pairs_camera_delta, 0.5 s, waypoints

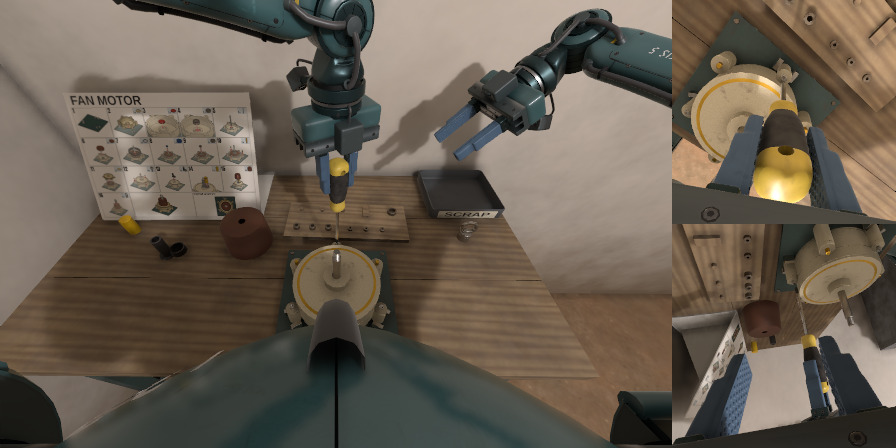R 205 -144 441, -72 59 36, 26 72 -65, 52. L 1 -70 407, 1 67 75, 90 -34 29, 32. Base. Head 0 49. Camera 491, 0 -66 -75

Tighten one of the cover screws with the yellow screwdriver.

R: position x=+0 y=+0 z=+0 | L: position x=+0 y=+0 z=-1 rotation rx=+0.1 ry=-40.1 rz=-45.6 grip=-32 | base forward=+0 left=+0 turn_left=+0.0
